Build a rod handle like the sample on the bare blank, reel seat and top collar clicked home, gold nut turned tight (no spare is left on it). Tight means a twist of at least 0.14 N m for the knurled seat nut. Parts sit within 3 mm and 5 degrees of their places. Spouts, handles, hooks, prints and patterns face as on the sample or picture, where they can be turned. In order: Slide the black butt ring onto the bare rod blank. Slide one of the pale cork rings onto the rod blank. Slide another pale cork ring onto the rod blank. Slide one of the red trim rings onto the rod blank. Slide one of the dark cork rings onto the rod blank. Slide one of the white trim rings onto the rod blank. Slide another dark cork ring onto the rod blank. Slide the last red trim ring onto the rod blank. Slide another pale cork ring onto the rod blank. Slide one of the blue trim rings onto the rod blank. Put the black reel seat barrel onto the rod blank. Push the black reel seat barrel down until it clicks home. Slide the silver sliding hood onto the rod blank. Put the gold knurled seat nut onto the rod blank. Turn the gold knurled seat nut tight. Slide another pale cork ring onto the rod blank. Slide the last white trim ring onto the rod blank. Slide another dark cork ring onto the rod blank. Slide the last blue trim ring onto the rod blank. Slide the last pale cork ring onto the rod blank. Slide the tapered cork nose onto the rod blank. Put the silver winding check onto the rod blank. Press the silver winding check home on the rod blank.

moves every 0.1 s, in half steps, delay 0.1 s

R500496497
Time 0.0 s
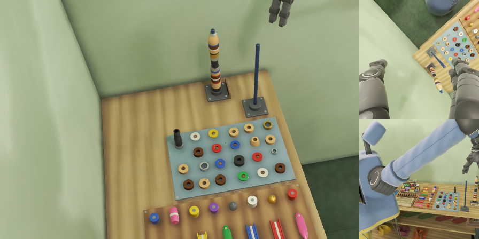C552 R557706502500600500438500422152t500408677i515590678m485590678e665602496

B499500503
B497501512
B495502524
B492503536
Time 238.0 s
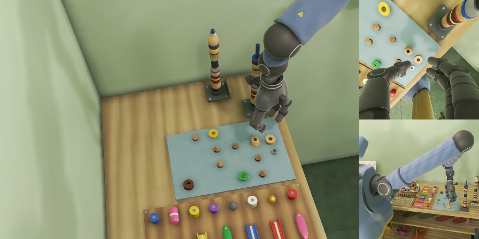C552 R537781453501600502571498571037t500469677i515530678m485529678e619632485

R510538490500484500500e480526510
R505530493
R502516496
hold
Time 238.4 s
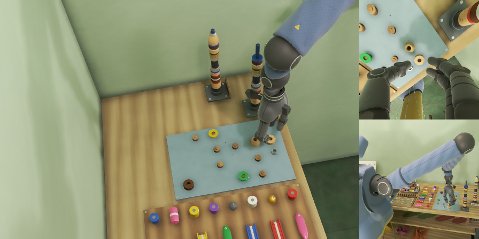C552 R538791451501600501561498579037t500469677i515530678m485529678e614636486

R503496498
hold
hold
hold
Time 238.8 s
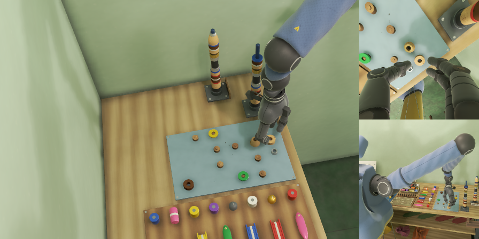C552 R538791451501600501561499579037t500469677i515530678m485529678e614636487

hold
R502510499
R502522499
R502528499
R500526497
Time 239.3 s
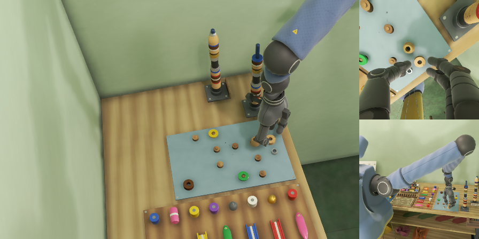C552 R538795451501600501561498579037t500469677i515530678m485529678e613638487

R502522496
R503516498
R502508499
Rt500499500
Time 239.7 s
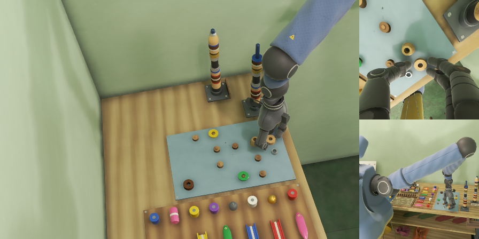C552 R538799450501600501561499579037t500470677i515530678m485529678e610642489

Rt500508500i500492500m500493500
Rt500501500i500499500m500500501
Rt500506498i500496499m500497499
Rt500512496i500493498m500492498
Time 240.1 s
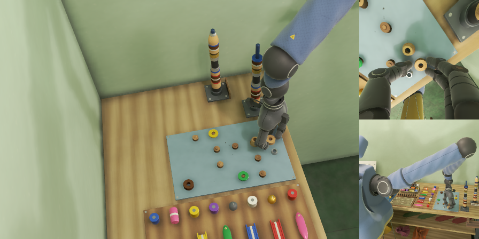C552 R538799450500600500561499579032t500472677i515526678m485526678e611642489

Rt500516495i500489497m500489497
hold
Ri500492498m500491498
Rt500510497i500492498
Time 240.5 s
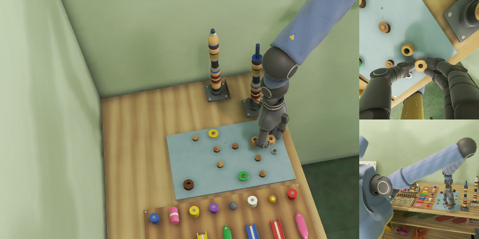C552 R538800451501600501561499579022t500479674i515523677m485523677e610642489

hold
Ri500491498
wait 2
R502496499
hold
R502492499
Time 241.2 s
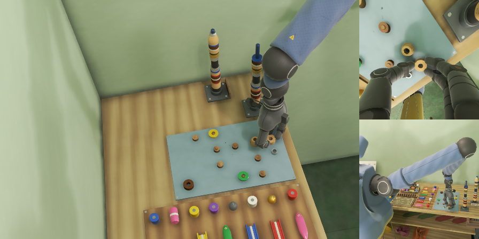C552 R538800451501600501561499579021t500478675i515522677m485523677e610642489

R503488498t500512496m500490497
R503486498
R502484499
R502480499
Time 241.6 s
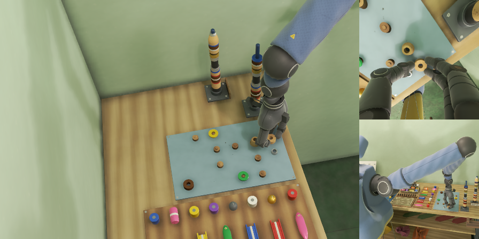C552 R538798451501600501561499579021t500479675i515522677m485523677e611640488

R502474499
R501468502500502500500
R500464503500506500500
R499460506500514500500
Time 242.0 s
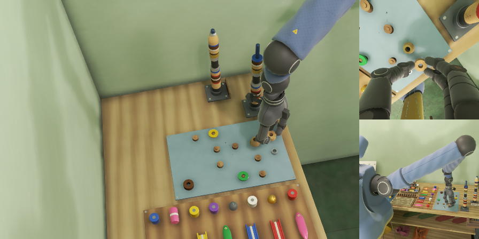C552 R538793451501600501562499579021t500479675i515522677m485523677e613638488

R499456511500520500500
R498448517500526500500
R498440520500530500500
R494432522500534500500
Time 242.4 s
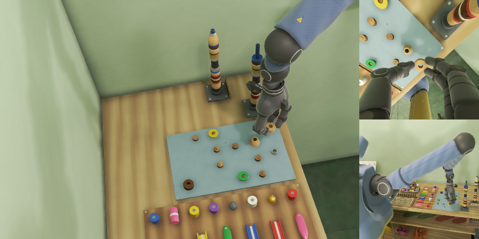C552 R537783454501600501574499567021t500479675i515522677m485523677e621632486

R496430524500536500500
R496428524502538499500e527472486
R496428524502538499500e524472486
R496428524500536500500e526476487
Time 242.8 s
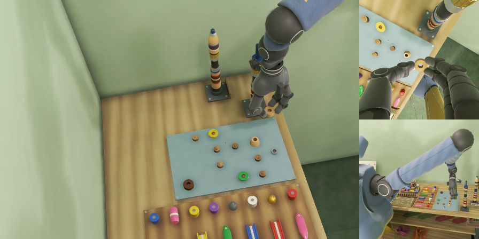C552 R536770459501600500588499547021t500479675i515522677m485523677e627628485

R496428524500536500500
R496428524500536500500
R496428524502536499500
R496428524502538499500
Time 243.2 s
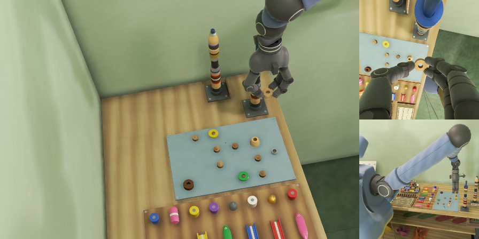C552 R535753465500600500598500518021t500479675i515522677m485523677e635621481

R494428525501538502500
R496428524500536500500
R497428525500536500500
R495430527502536499500
